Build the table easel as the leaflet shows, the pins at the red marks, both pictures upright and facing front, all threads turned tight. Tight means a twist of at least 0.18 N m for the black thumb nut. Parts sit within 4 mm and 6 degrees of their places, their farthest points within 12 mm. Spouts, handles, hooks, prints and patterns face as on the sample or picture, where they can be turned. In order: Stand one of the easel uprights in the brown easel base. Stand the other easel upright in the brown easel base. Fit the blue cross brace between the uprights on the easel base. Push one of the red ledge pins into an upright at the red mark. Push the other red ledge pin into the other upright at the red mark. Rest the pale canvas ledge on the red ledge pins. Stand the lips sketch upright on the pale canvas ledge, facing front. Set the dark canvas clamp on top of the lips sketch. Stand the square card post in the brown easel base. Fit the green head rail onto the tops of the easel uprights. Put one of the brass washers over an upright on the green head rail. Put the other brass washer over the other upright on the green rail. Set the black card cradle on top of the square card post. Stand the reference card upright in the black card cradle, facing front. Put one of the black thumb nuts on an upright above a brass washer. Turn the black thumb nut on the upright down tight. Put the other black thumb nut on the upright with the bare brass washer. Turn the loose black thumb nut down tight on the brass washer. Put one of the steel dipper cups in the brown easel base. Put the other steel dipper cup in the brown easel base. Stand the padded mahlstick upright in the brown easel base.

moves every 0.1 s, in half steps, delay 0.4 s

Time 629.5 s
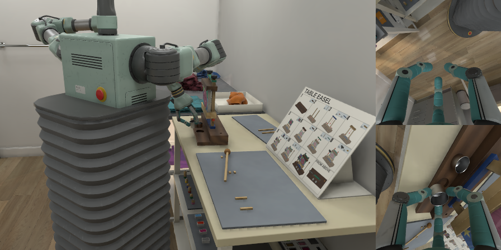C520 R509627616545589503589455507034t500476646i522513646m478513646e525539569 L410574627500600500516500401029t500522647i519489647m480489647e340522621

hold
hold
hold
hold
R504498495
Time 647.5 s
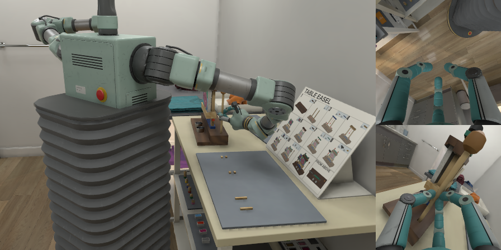C520 R543609591444502583583499556006t500485646i507506644m493506644e572563488 L410574627500600500516500401029t500522647i519489647m480489647e340522621

Rt500505497i498497499m501497499
Rt500499499i506501501m494501501
Rt500494500i511504503m489504503
Rt500494500i512504503m489504503
Rm492503502
Ri503502501m497501501
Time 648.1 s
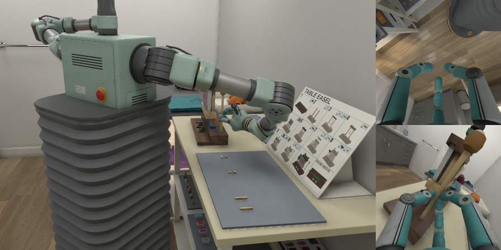C520 R543610591444502583583499556007t500485646i507506644m493506644e572563488 L410574627500600500516500401029t500522647i519489647m480489647e340522621

hold
Rt500501500
hold
hold
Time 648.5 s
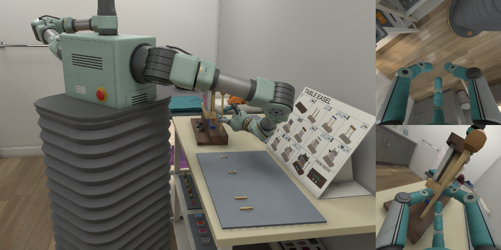C520 R543610591444502583583499556026t500479646i518510647m482510646e572563488 L410574627500600500516500401029t500522647i519489647m480489647e340522621

hold
hold
R509494485491500494500
R520490468483500487500
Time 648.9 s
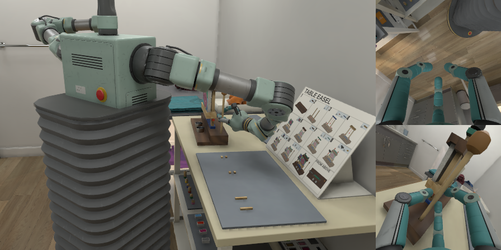C520 R543610591444502583583499556026t500479646i518511647m481510647e572563488 L410574627500600500516500401029t500522647i519489647m480489647e340522621

R533480441473500479500
R539474416469500477500
R533470403474500481500
R522472403
R508478424
